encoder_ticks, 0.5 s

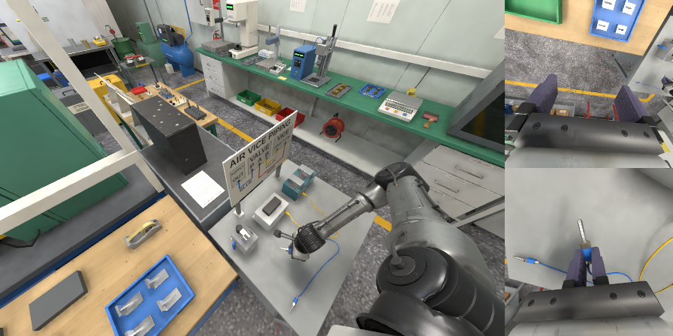R joints 18 72 -81 128 24 -53 42, 217 -317 940, 13 9 -99, 53 -85 0, 12. L joints 100 68 -77 121 105 -107 56, 403 331 1397, 0 0 -100, 0 -100 0, 94. Torso joints 572. Base. Camera 213 -56 1717, 44 -47 -77, -73 -69 0
2255,2869,1125,3500,2324,1440,2524,12,3186,2820,1174,3425,3247,830,2684,94,572,0,0,2048

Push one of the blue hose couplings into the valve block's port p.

2261,2855,1162,3436,2354,1438,2716,0,3185,2820,1174,3425,3246,830,2684,94,573,0,0,2048
